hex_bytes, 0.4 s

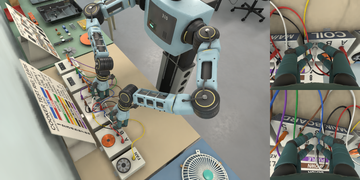R -167 826 565, -21 95 -23, 74 0 -67, 7, tips 18 -12 131, 19 11 130, -19 12 130, -19 -12 130. L -60 831 411, -27 95 -16, 51 0 -86, 12, tips 19 14 131, 19 -14 131, -19 -15 131, -19 14 131. Base. Camera 912, 3 80 60, 100 -4 0

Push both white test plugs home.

8078027F1800800800D138008008008008008008008088008007FB8008098027F7800800800D148008008008008008008008008008007FF7FB800800800
